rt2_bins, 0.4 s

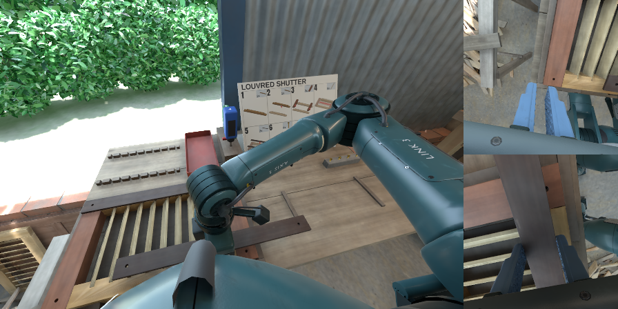R 263 -7 73, 0 -1 -100, -100 -7 0, 39. L 259 385 205, 0 -1 -100, 0 -100 1, 13. Base. Head -9 43. Camera 111 -12 494, 72 -11 -68, -15 -99 0

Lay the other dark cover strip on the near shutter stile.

0 109 212 118 128 129 128 186 128 128 128 128 128 128 225 128 128 128 128 128
